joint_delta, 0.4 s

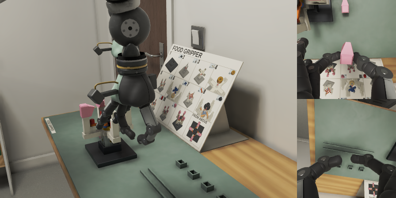R joints 129 58 -127 132 -75 12 53, 402 -290 183, 1 0 -100, -28 96 0, 14, tips 0 -17 129, 23 102 129, 0 15 131, -23 102 129. L joints 115 24 -116 99 -71 20 68, 537 120 189, 0 1 -100, 9 100 1, 17, tips 0 18 144, 23 -78 145, 0 -16 145, -23 -78 145. Torso joints 780. Base. Camera 172 -856 479, 40 86 -32, 90 -43 -4

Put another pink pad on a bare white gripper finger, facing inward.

R499500500500501500500501t500500500i500500500m500500500r500500500 L522384541500510538668485t500482492i500500500m500527487r500500500 B500500500
